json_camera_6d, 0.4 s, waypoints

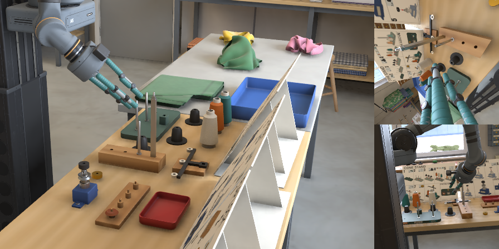R -153 -67 1540, 70 62 34, -55 78 -28, 35. Base. Camera 682, 3 -93 -37
{"arm": {"position": [-0.153, -0.067, 1.540], "rotation": [0.444, -0.007, -0.896, -0.554, 0.784, -0.280], "gripper": 0.035}, "base": [0.000, 0.000, 0.000]}

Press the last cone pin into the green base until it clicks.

{"arm": {"position": [-0.155, -0.031, 1.484], "rotation": [0.265, 0.010, -0.964, -0.659, 0.732, -0.174], "gripper": 0.035}, "base": [0.000, 0.000, 0.000]}
